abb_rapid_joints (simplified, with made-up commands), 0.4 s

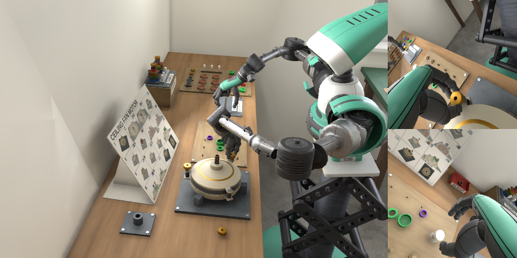R joints 98 75 -85 136 61 -75 64, 443 -209 150, 0 1 -100, 100 1 0, 51, tips 15 14 124, 23 80 125, 6 80 125, -10 40 66, -22 39 60. L joints 104 51 -100 106 125 -67 -69, 413 94 104, 2 2 -100, 42 91 2, 18, tips 15 -29 124, 24 -64 126, 6 -61 125, -10 -43 55, -22 -41 51. Torso joints 235. Base. Camera 455 1283 926, 7 -85 -52, -99 -10 3
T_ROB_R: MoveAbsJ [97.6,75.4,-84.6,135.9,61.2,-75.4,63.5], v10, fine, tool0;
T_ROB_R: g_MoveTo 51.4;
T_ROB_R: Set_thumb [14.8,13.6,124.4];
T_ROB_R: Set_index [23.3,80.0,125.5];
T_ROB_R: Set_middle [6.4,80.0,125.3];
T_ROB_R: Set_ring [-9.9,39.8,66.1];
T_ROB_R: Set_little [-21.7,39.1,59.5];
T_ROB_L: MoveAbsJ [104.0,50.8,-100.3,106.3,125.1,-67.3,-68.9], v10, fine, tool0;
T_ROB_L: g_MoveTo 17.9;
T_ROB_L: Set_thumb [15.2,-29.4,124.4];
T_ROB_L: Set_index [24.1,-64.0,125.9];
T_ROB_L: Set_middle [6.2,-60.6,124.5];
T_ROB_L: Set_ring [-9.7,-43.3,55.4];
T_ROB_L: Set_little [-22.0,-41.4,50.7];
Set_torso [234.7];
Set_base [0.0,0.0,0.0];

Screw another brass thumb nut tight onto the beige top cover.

T_ROB_R: MoveAbsJ [97.5,75.4,-84.7,136.0,61.0,-75.3,63.6], v10, fine, tool0;
T_ROB_R: g_MoveTo 51.2;
T_ROB_R: Set_thumb [14.8,14.1,124.4];
T_ROB_R: Set_index [23.3,79.6,125.5];
T_ROB_R: Set_middle [6.3,79.3,125.4];
T_ROB_R: Set_ring [-9.9,39.8,65.8];
T_ROB_R: Set_little [-21.6,39.1,59.1];
T_ROB_L: MoveAbsJ [102.9,31.9,-100.2,89.8,127.7,-97.4,-112.0], v200, fine, tool0;
T_ROB_L: g_MoveTo 3.1;
T_ROB_L: Set_thumb [19.4,-48.3,118.5];
T_ROB_L: Set_index [22.0,-52.6,122.4];
T_ROB_L: Set_middle [6.2,-55.3,122.5];
T_ROB_L: Set_ring [-9.8,-43.5,55.3];
T_ROB_L: Set_little [-21.4,-41.0,51.5];
Set_torso [235.5];
Set_base [0.0,0.1,0.0];
